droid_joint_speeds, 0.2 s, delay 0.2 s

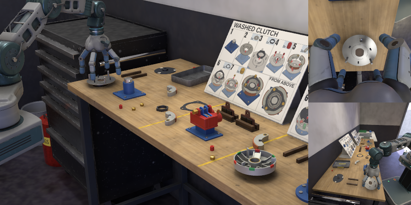R joints -38 35 51 59 0 70 -107, 698 124 60, 0 0 -100, -33 95 0, 144, tips 0 -81 158, 82 0 158, 0 82 157, -81 0 157. Torso joints 589. Base. Camera -811 -1213 654, 76 54 -35, 56 -83 -5

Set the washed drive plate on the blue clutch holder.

[-0.03, 0.04, 0.10, 0.02, 0.00, -0.13, -0.01, 0.10, 0.000, 0.000, 0.000, 0.000, 0.000, 0.000, 0.000, 0.000, 0.000, 0.000, 0.000, 0.000, 0.001, 0.000, 0.000, 0.00]
